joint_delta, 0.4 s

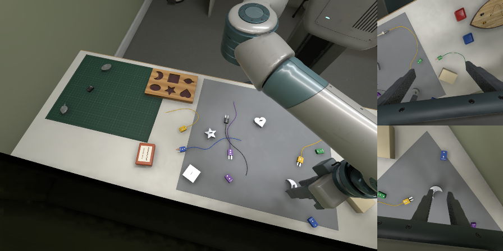R joints 89 5 -87 72 -92 92 9, 666 50 842, 0 0 -100, 84 -54 0, 35. L joints 85 42 -59 124 -78 115 -97, 480 206 970, 0 0 -100, 0 100 0, 128. Torso joints 585. Base. Camera 864 -200 1359, -38 -18 -91, -48 88 3

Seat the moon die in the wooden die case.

R496503504531497503934500
